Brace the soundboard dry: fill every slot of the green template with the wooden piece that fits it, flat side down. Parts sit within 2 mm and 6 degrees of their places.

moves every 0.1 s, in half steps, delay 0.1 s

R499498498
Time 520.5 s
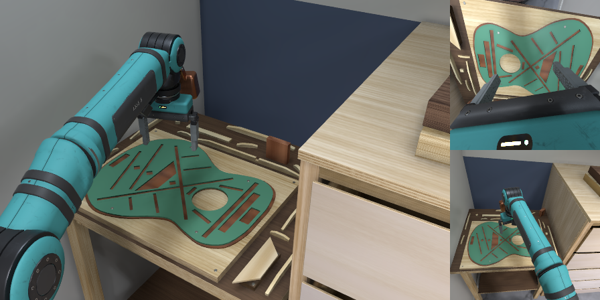C534 R461658494500600500403500523110

R507498491
R517498481500502500460
R540498458500506500460
R565498434500512500460
R589498411500518500472
R606496396500522500500
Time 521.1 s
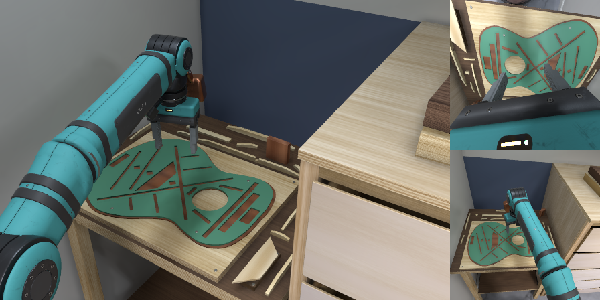C534 R467658488500600500403500526069

R614496389502524499500
R618498385499524498500
R616508386499524498500
R614524387499524498500
R608550395499522498500
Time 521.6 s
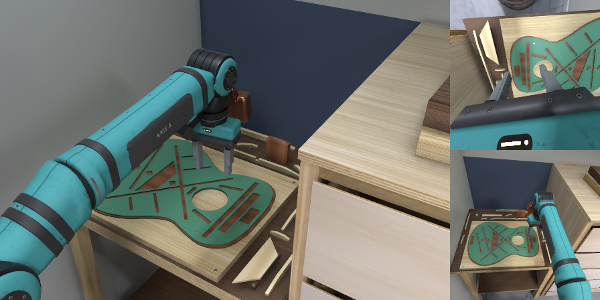C534 R490658466499600500409499542059

R597578404499520498500
R581608420499516498500
R564628435499512498500
R546632452498508497500
R527624468
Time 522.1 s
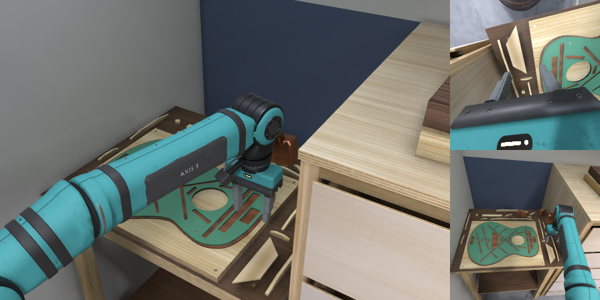C534 R509675447499600501416499554059

R515600482
R507570491
R501540497
R499518498
hold
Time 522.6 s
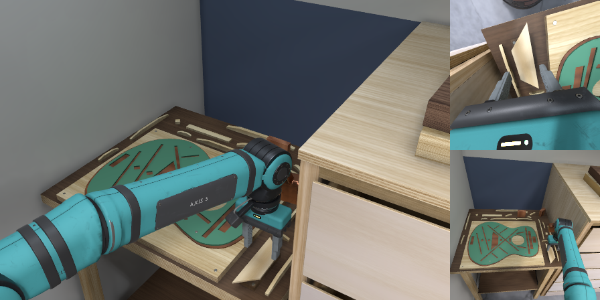C534 R514695443500600500417500555059

hold
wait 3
R496496498
hold
hold
hold
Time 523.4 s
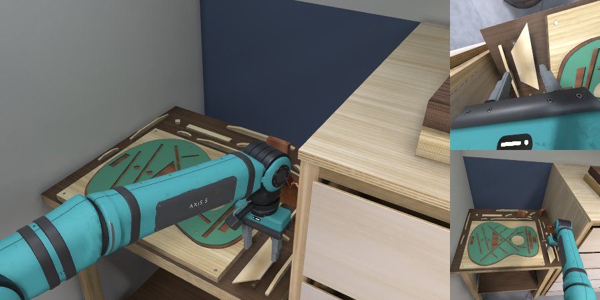C534 R513696443500600500417500555059

R497500499
R497512499
R499524498
R499534498
R499534498
R497528499
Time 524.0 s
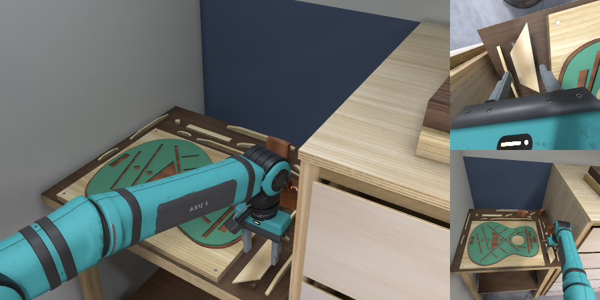C534 R513700443500600500417500555059

R497520499
hold
R499504498
hold
hold
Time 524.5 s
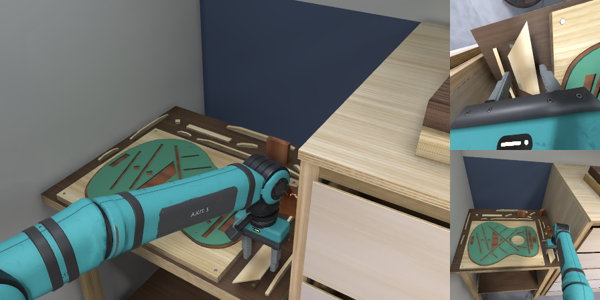C534 R513704443500600500417500555059

hold
R499496498500500500460
R497496499500500500460
R497496499500500500460
R497498499500500500490
R499498498500500500490
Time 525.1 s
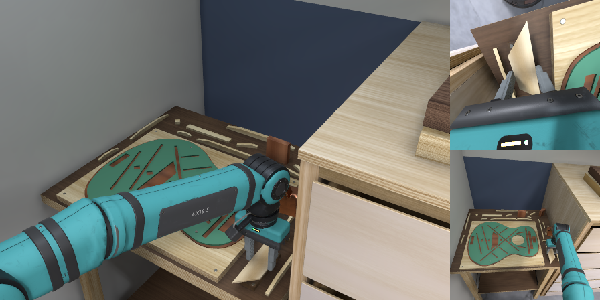C534 R513704443500600500417500555044

R499498498502500499490
hold
hold
R498498497500500500500
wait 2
R497498499
hold
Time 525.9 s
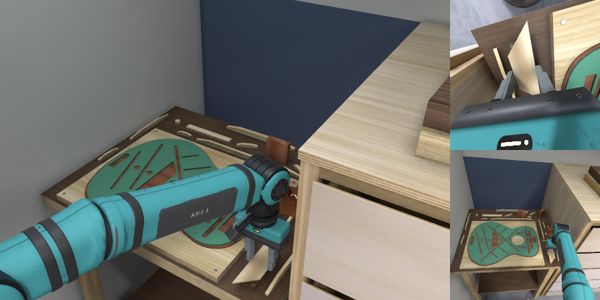C534 R513704443500600500417500555044

hold
R495484503
R490470511
R467454535
R445450565
R420458593
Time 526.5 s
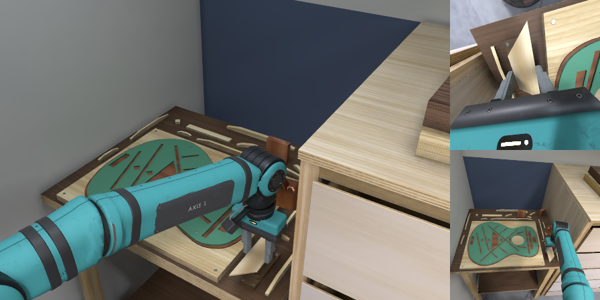C534 R511699446500600500417500555044

R405468611
R396482619501500502500
R393490623
R393496623
R394498624
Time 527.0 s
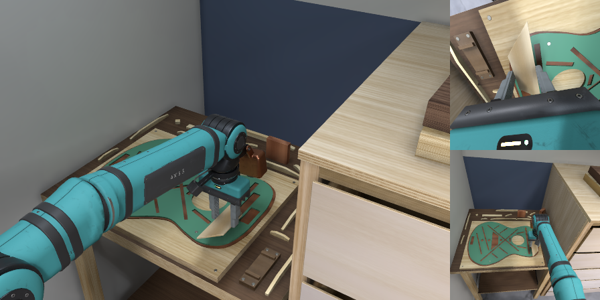C534 R491694470501600499417501555044

R394500624
R394498624
R393498626
R394498624
R394498624
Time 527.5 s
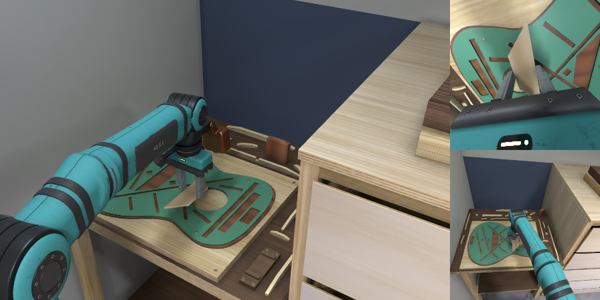C534 R470694496501600499417501555044

R397502621
R406510608
R421520590
R448526561
R471528533
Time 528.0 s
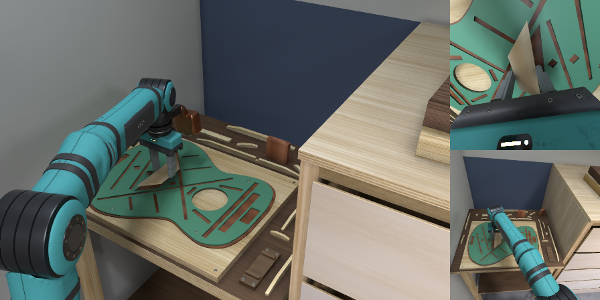C534 R450696520501600499417501555044

R488520512
R497510502
hold
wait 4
R502496499
hold
